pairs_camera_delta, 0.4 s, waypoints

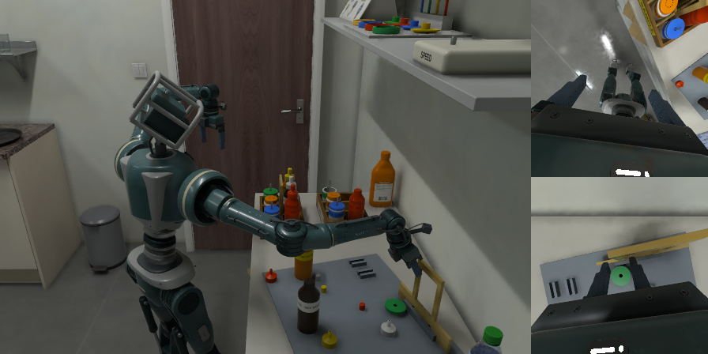R 464 287 1306, 47 75 46, 25 39 -89, 35. L -216 -140 1708, 1 91 41, 71 28 -65, 110. Base. Camera 982, -1 -91 -41

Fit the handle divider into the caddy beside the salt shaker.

R: position x=+19 y=+30 z=+18 rotation rx=-0.1 ry=+0.0 rz=+0.0 | L: position x=+0 y=+0 z=+0
